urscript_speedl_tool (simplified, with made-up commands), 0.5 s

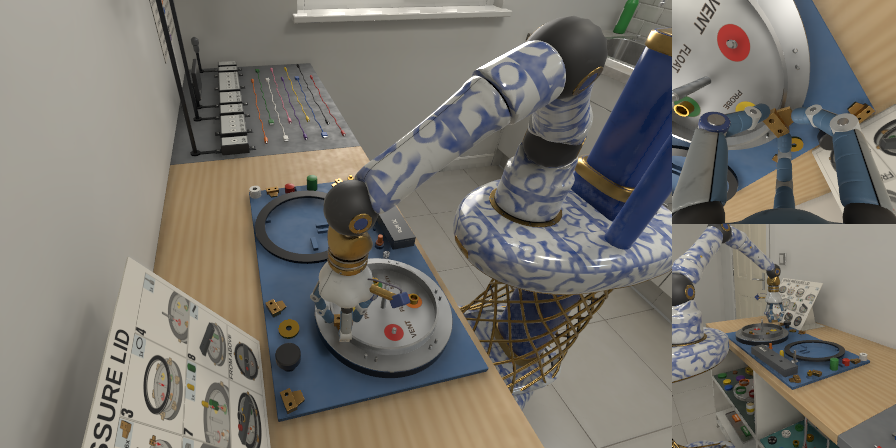R 27 557 394, 0 100 -1, -85 -1 -52, 31, tips 0 -27 146, 16 9 144, -22 13 146. Base. Camera 639, 2 64 76, 100 -3 0

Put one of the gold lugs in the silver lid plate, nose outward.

speedl(in_tool([0.122, -0.029, 0.012, 0.00, -0.01, 0.53]), a=5)
rq_move(226)
set_thumb([0.000, 0.000, 0.000])
set_index([0.000, 0.000, 0.000])
set_middle([0.000, 0.000, 0.000])
set_base([0.000, 0.000, 0.000])
